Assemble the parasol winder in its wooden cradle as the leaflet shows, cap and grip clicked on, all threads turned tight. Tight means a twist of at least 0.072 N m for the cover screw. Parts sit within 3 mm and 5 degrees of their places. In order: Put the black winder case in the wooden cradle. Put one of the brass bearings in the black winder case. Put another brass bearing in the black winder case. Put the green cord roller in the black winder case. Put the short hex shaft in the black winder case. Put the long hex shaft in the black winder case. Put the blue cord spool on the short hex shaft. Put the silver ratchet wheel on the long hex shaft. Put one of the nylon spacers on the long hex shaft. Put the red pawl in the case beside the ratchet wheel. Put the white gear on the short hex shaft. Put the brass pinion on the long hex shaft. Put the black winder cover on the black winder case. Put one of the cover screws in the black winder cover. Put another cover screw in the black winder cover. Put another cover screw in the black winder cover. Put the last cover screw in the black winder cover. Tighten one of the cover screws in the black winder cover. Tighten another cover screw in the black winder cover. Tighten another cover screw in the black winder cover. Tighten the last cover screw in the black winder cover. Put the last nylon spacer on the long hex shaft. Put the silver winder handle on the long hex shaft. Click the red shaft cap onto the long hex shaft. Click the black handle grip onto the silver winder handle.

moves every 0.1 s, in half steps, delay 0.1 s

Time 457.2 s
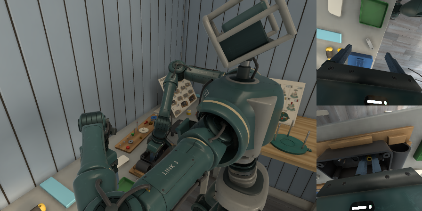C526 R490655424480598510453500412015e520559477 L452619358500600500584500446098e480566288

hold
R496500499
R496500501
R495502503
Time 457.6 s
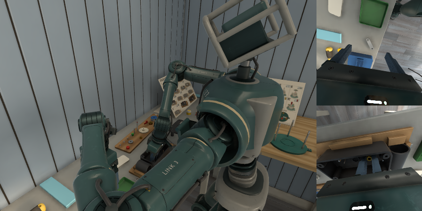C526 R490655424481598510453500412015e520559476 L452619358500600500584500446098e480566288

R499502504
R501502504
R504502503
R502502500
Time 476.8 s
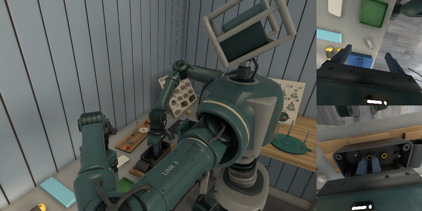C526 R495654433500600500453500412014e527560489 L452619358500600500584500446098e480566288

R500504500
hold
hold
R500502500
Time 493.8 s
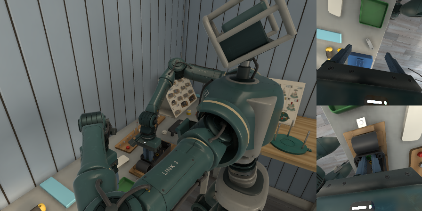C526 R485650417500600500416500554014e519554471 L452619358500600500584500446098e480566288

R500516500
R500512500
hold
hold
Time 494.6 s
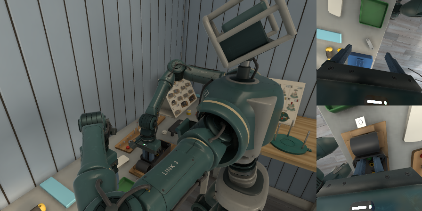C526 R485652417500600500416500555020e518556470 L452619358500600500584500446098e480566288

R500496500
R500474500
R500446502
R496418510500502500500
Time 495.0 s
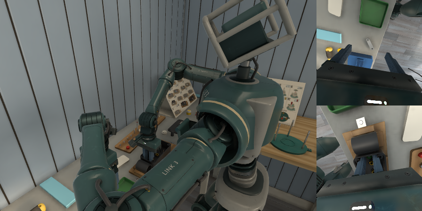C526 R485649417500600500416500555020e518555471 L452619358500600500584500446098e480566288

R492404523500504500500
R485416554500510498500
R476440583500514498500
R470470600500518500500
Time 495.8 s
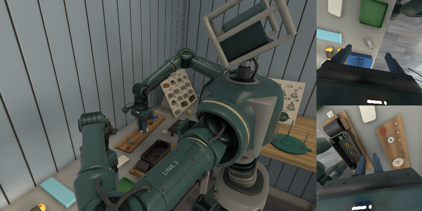C526 R476628449500600499428501570020e531545489 L452619358500600500584500446098e480566288

R468502612502520500500
R466500610502520500500
R468502608502520500500
R472508599500518500500
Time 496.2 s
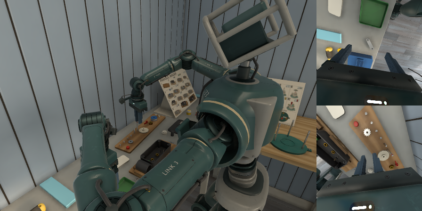C526 R469628473500600500440500580020e535549496 L452619358500600500584500446098e480566288

R477516581500514500500
R484524548
R493528519502504500500
R497520504
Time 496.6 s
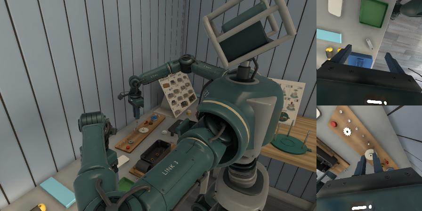C526 R465632487500600499446501584020e535554498 L452619358500600500584500446098e480566288

hold
hold
hold
R487514490500504500500
R475530482500508500500
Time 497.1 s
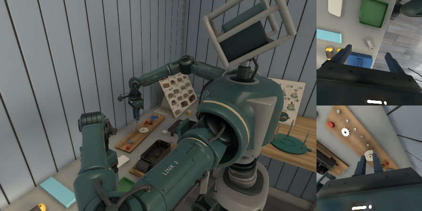C526 R464634488500600500447500585020e535556498 L452619358500600500584500446098e480566288

R479542482500508500500
R491548492
R498550500
R500550500
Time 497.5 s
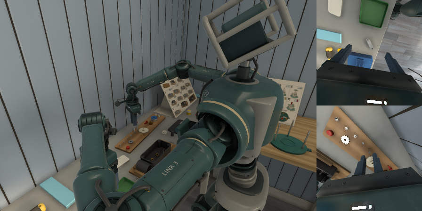C526 R461642485500600500451500587020e530562494 L452619358500600500584500446098e480566288

R500544500
R500536500
R500522500
hold
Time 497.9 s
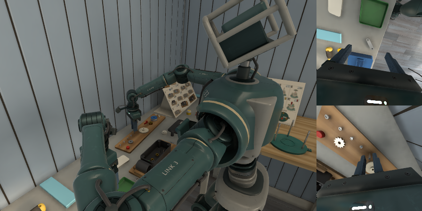C526 R461651485500600500451500587020e529568493 L452619358500600500584500446098e480566288

hold
R500500500500500500480
hold
hold
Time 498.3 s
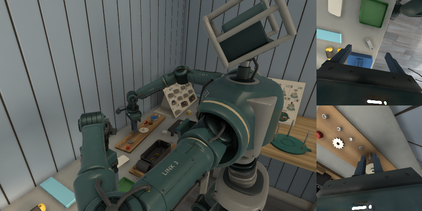C526 R461652485500600500451500587016e529568492 L452619358500600500584500446098e480566288

hold
hold
hold
R500472498
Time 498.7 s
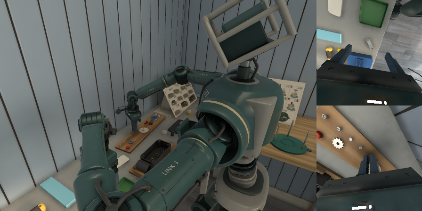C526 R461652485500600500451500587006e529568492 L452619358500600500584500446098e480566288

R503442494e505458507
R512420474e513438510
R525420447e519432509
R537444419500502500500e514438502
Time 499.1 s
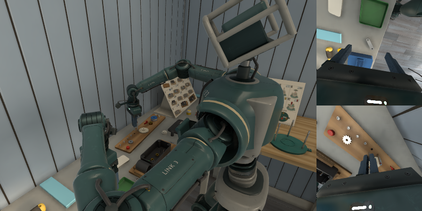C526 R462640481500600500451500587006e531561494 L452619358500600500584500446098e480566288

R548474400
R552494391
R552498391
R552500391498502500500
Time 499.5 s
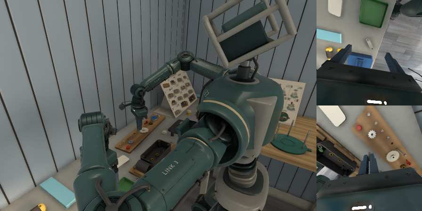C526 R472635460500600500452499588006e532549493 L452619358500600500584500446098e480566288

R552500391
R554500391e479474454
R551504397
R542520414500502498500
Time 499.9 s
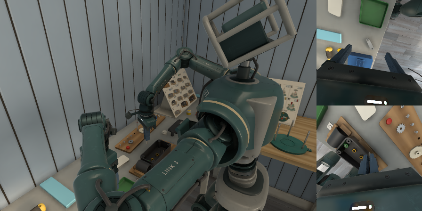C526 R484635436499600500453500588006e529544486 L452619358500600500584500446098e480566288

R531538436
R518546462
R506538485
R501522496
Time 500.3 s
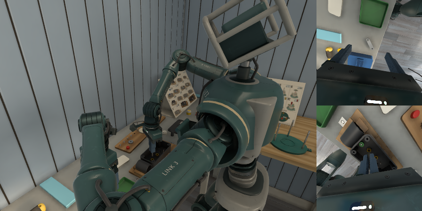C526 R489643424500600500453500589006e523545476 L452619358500600500584500446098e480566288

hold
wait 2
R500502502
R500504502
R500510502
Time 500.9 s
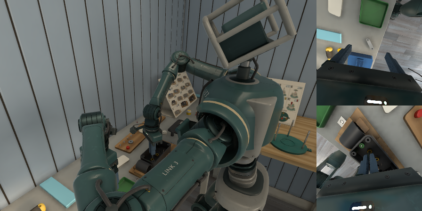C526 R489644424500600500454500589006e522547476 L452619358500600500584500446098e480566288

R500512500
R500512500
R500510500
hold
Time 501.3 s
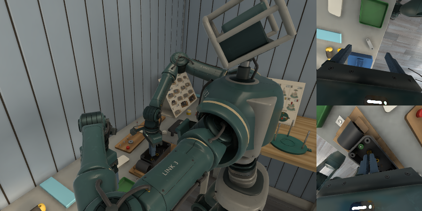C526 R489647424500600500454500589006e522549476 L452619358500600500584500446098e480566288

hold
hold
R500504500
R500508500
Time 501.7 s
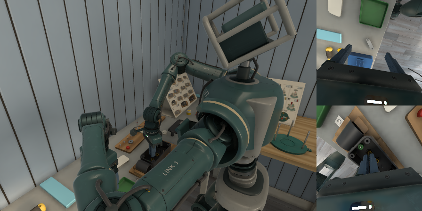C526 R489647424500600500454500589006e522549476 L452619358500600500584500446098e480566288

R500508500
R500506500
hold
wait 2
R500504500500500500511
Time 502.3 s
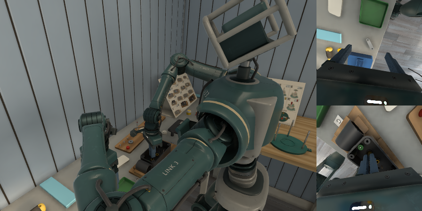C526 R489648424500600500454500589006e521550475 L452619358500600500584500446098e480566288

hold
hold
hold
R500482500
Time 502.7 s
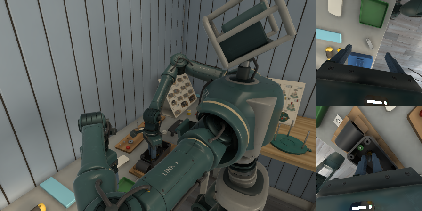C526 R489649424500600500454500589017e521550475 L452619358500600500584500446098e480566288

R500454500
R496426514500500500503
R488408537
R479416568500498500500
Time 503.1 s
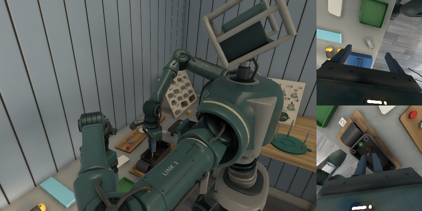C526 R489638426500600500454500589020e524545477 L452619358500600500584500446098e480566288

R472450597
R465480616498496500500e541500559
R462496624500496500500e536512554
R464500624500496500500e532520550
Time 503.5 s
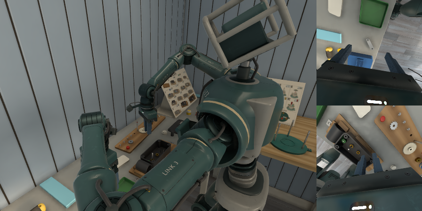C526 R482628448500600499451500587020e533540490 L452619358500600500584500446098e480566288

R466504622500496500500
R464502624502496500500
R462502624502496500500
R465504616502496500500
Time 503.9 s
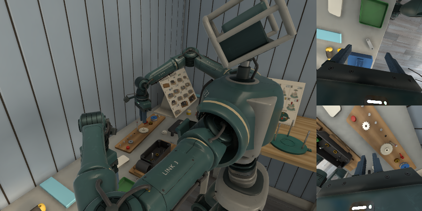C526 R475628474500600500449500586020e539546499 L452619358500600500584500446098e480566288

R469508606500496500500
R477516579
R487530544
R494528515
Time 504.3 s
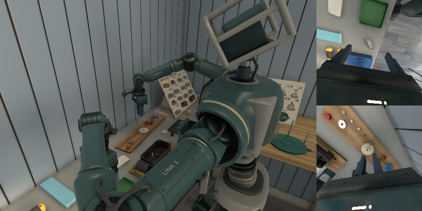C526 R469630494500600499447501585020e540553502 L452619358500600500584500446098e480566288

R497516504
hold
hold
hold
hold
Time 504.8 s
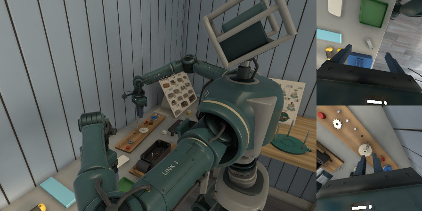C526 R469634495500600499447501585020e539555502 L452619358500600500584500446098e480566288

R490506488500480500500
R479514478500460500500
R476522474500454500500
R478526476500460500500
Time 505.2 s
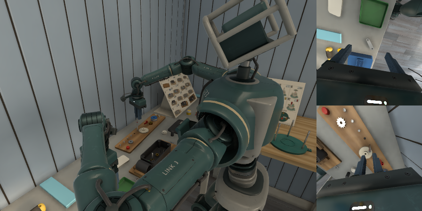C526 R466636492500600500432500574020e537557501 L452619358500600500584500446098e480566288

R486532486500474500500
R497538495
R500538500
R500530500
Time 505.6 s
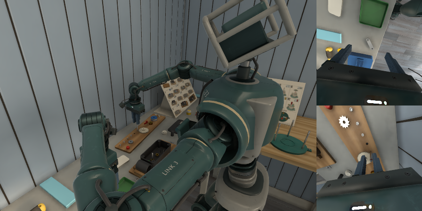C526 R464643490501600500422501562020e534562498 L452619358500600500584500446098e480566288

R500518500
R500506500500500502480
hold
hold
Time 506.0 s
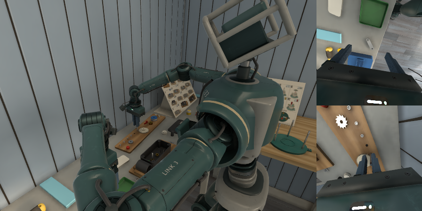C526 R464646490500600500422500562009e533565497 L452619358500600500584500446098e480566288

hold
hold
hold
R500500500500500500520
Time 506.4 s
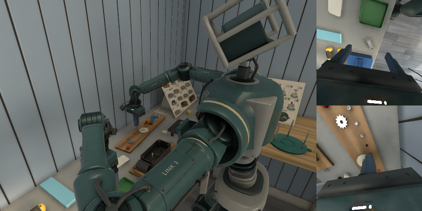C526 R463646490500600500422500562000e533565498 L452619358500600500584500446098e480566288

hold
hold
hold
hold
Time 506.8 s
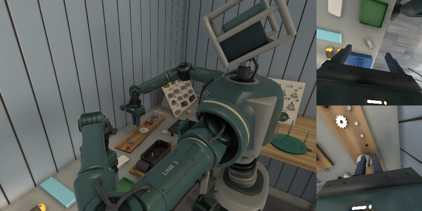C526 R463646490500600500422500562020e533565498 L452619358500600500584500446098e480566288

hold
R501500504
R505500509
R504500513
R504500513
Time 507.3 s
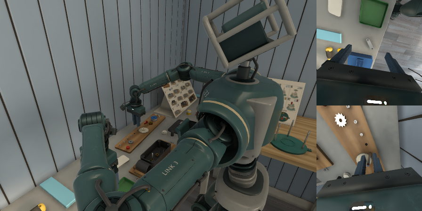C526 R464646491500600500422500562020e534565498 L452619358500600500584500446098e480566288

hold
R502500502
hold
hold
R502500502498500502500
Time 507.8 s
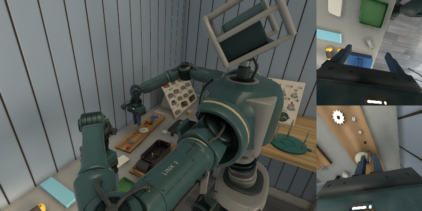C526 R464646492500600500422500562020e535565499 L452619358500600500584500446098e480566288

R501500504493500505500e513494510
R502500502491500507500
R502500502493500505500
hold
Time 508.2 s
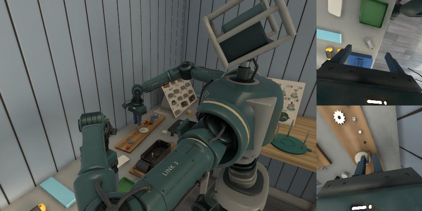C526 R465646493496600495422500562020e536564501 L452619358500600500584500446098e480566288

hold
hold
R500500500500500500480
hold
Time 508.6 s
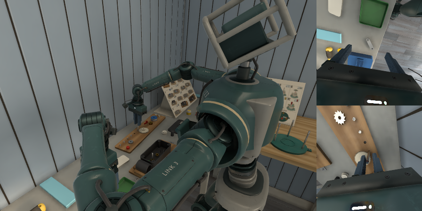C526 R465646493496600494422500562019e537565501 L452619358500600500584500446098e480566288

hold
hold
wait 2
R500498500502500498500
R498498498507500497500
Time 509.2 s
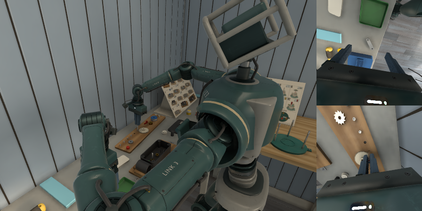C526 R465646493496600494422500562007e537565501 L452619358500600500584500446098e480566288

R496498497509500495500
R496500497507500495500
R498500498505500495500
hold
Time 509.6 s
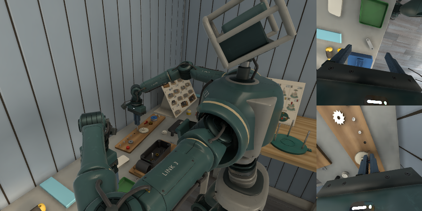C526 R464646492499600499422500562006e535564499 L452619358500600500584500446098e480566288

hold
hold
R500472500
R502442498
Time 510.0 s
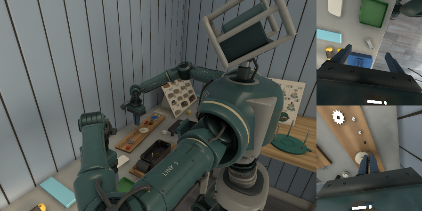C526 R464646492500600500422500562006e534564498 L452619358500600500584500446098e480566288

R511420480500504500500
R523418455500510500500
R538444425500516500500
R550478403498520500500
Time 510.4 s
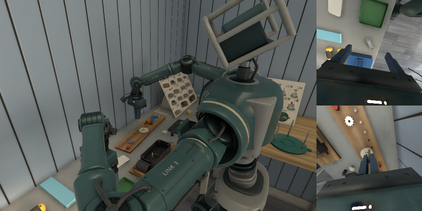C526 R467631488500600500424499565006e537554500 L452619358500600500584500446098e480566288

R556496392498522498500e506460491
R556498392498522498500e499460484
R558500390500522500500
R558502390500522500500
